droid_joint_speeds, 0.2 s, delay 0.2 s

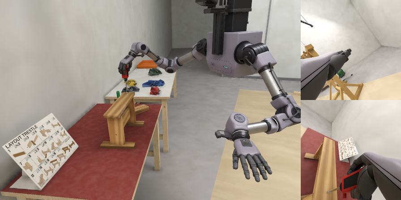R joints 33 52 100 60 -86 -15, 560 -497 449, 13 -10 -99, 91 40 8, 31, tips -8 19 121, 22 61 123, 5 70 125, -13 77 122, -32 65 109. L joints -10 41 102 -23 -73 82, 436 609 269, 21 42 -88, -40 -79 -47, 29, tips 55 -104 74, 30 -143 97, 5 -153 102, -20 -145 97, -44 -122 85. Torso joints 578. Base. Camera 932 1067 801, -31 -89 -34, -93 35 -6

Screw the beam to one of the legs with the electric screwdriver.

[-0.05, -0.02, -0.04, -0.02, 0.06, -0.04, 0.83, 0.000, 0.000, 0.000, 0.000, 0.000, 0.000, 0.000, 0.000, 0.000, 0.000, 0.000, 0.000, 0.000, 0.000, 0.000, 0.00, 0.00, 0.00, 0.00, 0.00, 0.00, 0.70, 0.000, 0.000, 0.000, 0.000, 0.000, 0.000, 0.000, 0.000, 0.000, 0.000, 0.000, 0.000, 0.000, 0.000, 0.000, 0.000, 0.000, 0.000, 0.00]
